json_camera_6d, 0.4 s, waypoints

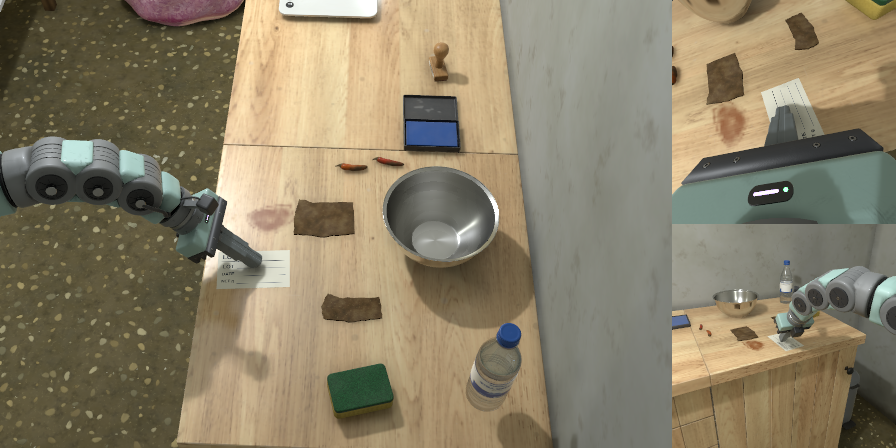R -146 61 1378, 64 49 59, -11 82 -56, 0. Base. Camera 1187, 1 -57 -82
{"arm": {"position": [-0.146, 0.061, 1.378], "rotation": [0.761, -0.290, -0.581, -0.114, 0.821, -0.559], "gripper": 0.000}, "base": [0.000, 0.000, 0.000]}

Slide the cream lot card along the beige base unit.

{"arm": {"position": [-0.137, 0.185, 1.295], "rotation": [0.746, -0.209, -0.632, -0.243, 0.798, -0.551], "gripper": 0.000}, "base": [0.000, 0.000, 0.000]}
